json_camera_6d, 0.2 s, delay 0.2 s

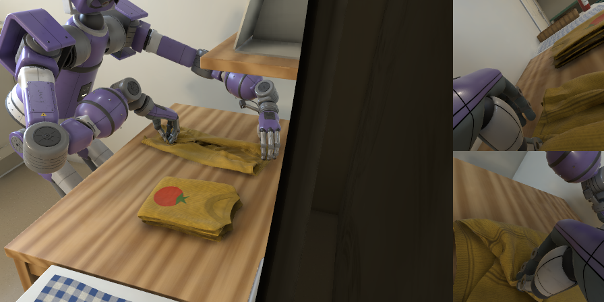R -191 -44 1217, 7 84 53, 87 -31 37, 0, tips 16 41 125, 22 49 125, 8 49 125, -13 47 122. L 118 13 1145, -2 100 9, -3 -9 100, 24, tips 15 -27 124, 21 -66 125, 4 -66 125, -13 -67 121. Base. Camera 592, 3 -87 -49
{"right": {"position": [-0.191, -0.044, 1.217], "rotation": [-0.480, -0.441, 0.758, 0.874, -0.310, 0.374], "gripper": 0.000, "thumb": [0.016, 0.041, 0.125], "index": [0.022, 0.049, 0.125], "middle": [0.008, 0.049, 0.125], "ring": [-0.013, 0.047, 0.122]}, "left": {"position": [0.118, 0.013, 1.145], "rotation": [-0.999, -0.020, -0.030, -0.028, -0.093, 0.995], "gripper": 0.024, "thumb": [0.015, -0.027, 0.124], "index": [0.021, -0.066, 0.125], "middle": [0.004, -0.066, 0.125], "ring": [-0.013, -0.067, 0.121]}, "base": [0.000, 0.000, 0.000]}

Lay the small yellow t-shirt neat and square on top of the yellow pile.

{"right": {"position": [-0.192, -0.043, 1.217], "rotation": [-0.475, -0.442, 0.760, 0.877, -0.308, 0.369], "gripper": 0.000, "thumb": [0.021, 0.079, 0.104], "index": [0.018, 0.026, 0.113], "middle": [0.005, 0.038, 0.119], "ring": [-0.013, 0.048, 0.122]}, "left": {"position": [0.118, 0.013, 1.145], "rotation": [-0.999, -0.020, -0.030, -0.028, -0.092, 0.995], "gripper": 0.026, "thumb": [0.015, -0.026, 0.124], "index": [0.021, -0.067, 0.125], "middle": [0.004, -0.066, 0.125], "ring": [-0.013, -0.067, 0.121]}, "base": [0.000, 0.000, 0.000]}
